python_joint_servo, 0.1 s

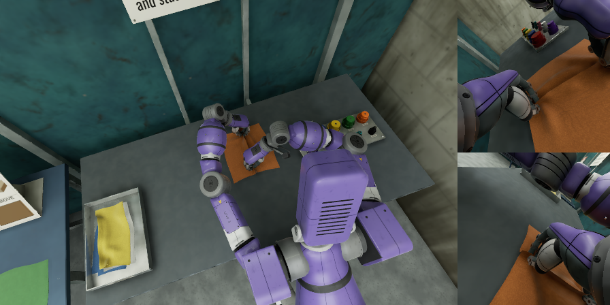R joints 126 23 -72 97 99 -71 -17, 503 71 13, 0 1 -100, 0 100 1, 0, tips 18 41 121, 23 58 123, 5 49 124, -10 41 59. L joints 131 15 -70 38 109 -88 -66, 679 65 14, 1 -2 -100, 1 100 -2, 0, tips 17 -39 122, 23 -57 124, 5 -50 124, -10 -43 56. Torso joints 190. Base. Camera 91 235 989, 46 -7 -88, -30 -95 -8
right.servo_j([2.204, 0.409, -1.255, 1.697, 1.730, -1.233, -0.302])
right.gripper.move(0.000)
right.move_thumb(0.018, 0.041, 0.121)
right.move_index(0.023, 0.058, 0.123)
right.move_middle(0.005, 0.049, 0.124)
right.move_ring(-0.010, 0.041, 0.059)
left.servo_j([2.285, 0.267, -1.214, 0.668, 1.900, -1.530, -1.150])
left.gripper.move(0.000)
left.move_thumb(0.017, -0.039, 0.122)
left.move_index(0.023, -0.057, 0.124)
left.move_middle(0.005, -0.050, 0.124)
left.move_ring(-0.010, -0.043, 0.056)
torso.move(0.190)
base.move(0.000, 0.000, 0.000)

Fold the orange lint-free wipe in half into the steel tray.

right.servo_j([2.197, 0.410, -1.261, 1.696, 1.725, -1.234, -0.306])
right.move_thumb(0.018, 0.052, 0.116)
right.move_index(0.022, 0.051, 0.122)
right.move_middle(0.005, 0.040, 0.119)
right.move_ring(-0.010, 0.042, 0.057)
left.servo_j([2.282, 0.263, -1.218, 0.655, 1.896, -1.533, -1.158])
left.move_thumb(0.018, -0.053, 0.117)
left.move_index(0.022, -0.049, 0.121)
left.move_middle(0.005, -0.040, 0.120)
left.move_ring(-0.010, -0.042, 0.056)
